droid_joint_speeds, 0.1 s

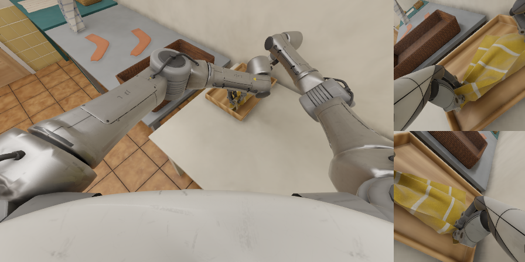R joints 56 36 -35 51 60 -72 -32, 794 -378 50, -14 -29 -95, 70 65 -30, 0, tips 16 37 134, 24 50 134, 6 51 135, -11 51 131. L joints 85 -5 -91 59 71 -82 130, 625 -220 50, -19 -24 -95, -70 -65 30, 0, tips 18 -49 132, 26 -65 135, 6 -65 135, -11 -60 131. Torso joints 738. Base. Head 0 60. Camera 123 -3 619, 49 0 -87, 0 -100 0

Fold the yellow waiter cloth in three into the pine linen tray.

[0.05, -0.08, 0.01, -0.22, 0.06, 0.10, -0.13, 1.00, 0.000, 0.000, 0.000, 0.000, 0.000, 0.000, 0.000, 0.000, 0.000, 0.000, 0.000, 0.000, -0.04, -0.04, -0.04, -0.09, -0.02, 0.03, -0.05, 1.00, 0.000, 0.000, 0.000, 0.000, 0.000, 0.000, 0.000, 0.000, 0.000, 0.000, 0.000, 0.000, 0.000, 0.000, 0.000, 0.00, 0.00, 0.00]
